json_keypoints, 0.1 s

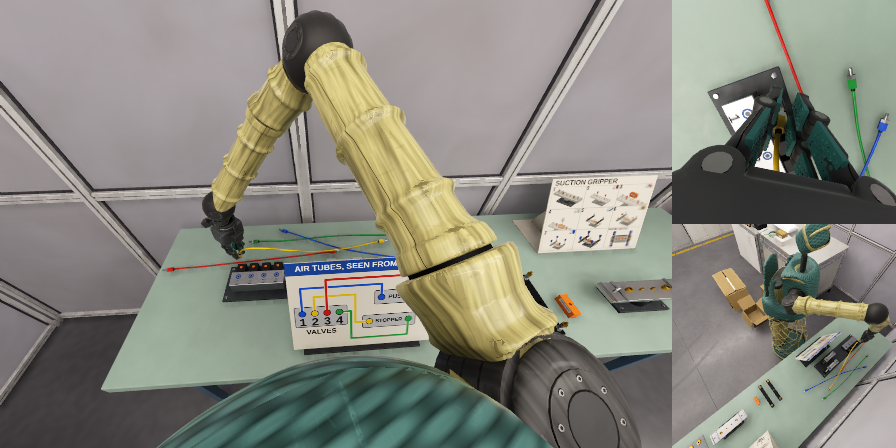R 778 -9 127, 13 6 -99, 47 -88 1, 16. Base. Head -30 46. Camera 120 -40 835, 60 -35 -72, -50 -87 0
{"arm": {"points": [762.6, -16.0, 246.2, 769.6, 6.4, 127.1, 786.4, -24.9, 127.5]}, "base": [0.0, 0.0, 0.000], "head": [-0.525, 0.803]}

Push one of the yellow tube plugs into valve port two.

{"arm": {"points": [750.9, -7.1, 248.1, 745.9, 0.9, 128.0, 754.2, -17.4, 128.1]}, "base": [-0.1, 0.0, 0.000]}
